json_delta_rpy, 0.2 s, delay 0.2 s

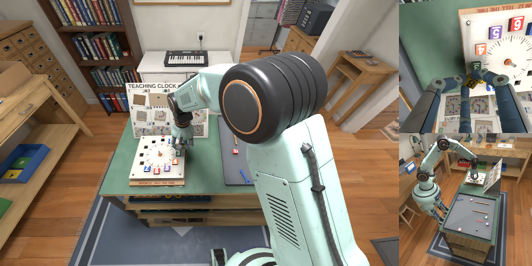R 456 280 123, -1 3 -100, 57 82 2, 16, tips 0 -6 145, 19 10 146, -18 10 146. Base. Head 0 50. Camera 47 210 702, 64 0 -77, 0 -100 0

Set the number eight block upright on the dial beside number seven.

{"arm": {"position": {"x": -13.7, "y": 52.1, "z": -0.5}, "rotation": {"roll": 0.2, "pitch": -0.5, "yaw": 10.6}, "grip": 0.01}}
